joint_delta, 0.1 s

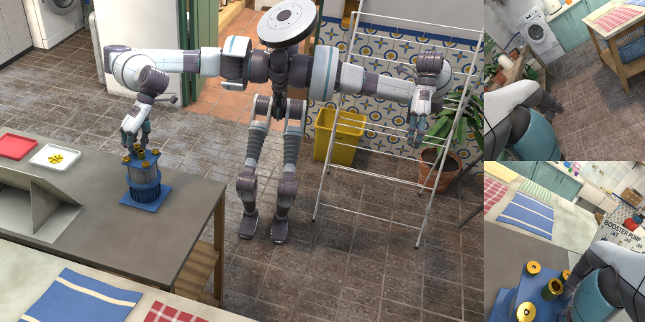R joints 135 76 -81 119 66 -93 69, 680 -434 209, 0 0 -100, 86 -50 0, 9, tips 21 37 153, 24 77 155, 8 54 93. L joints -7 69 88 132 92 -98 21, 416 528 258, 0 0 -100, -100 0 0, 119, tips 21 14 152, 30 -130 154, 6 -130 154. Torso joints 293. Base. Camera 1956 127 1253, -77 -11 -63, -17 98 4

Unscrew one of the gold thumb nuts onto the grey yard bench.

R502531498505503514479501t500501500i500502500m500500500 L500499499502500500501500 T501 B500500500
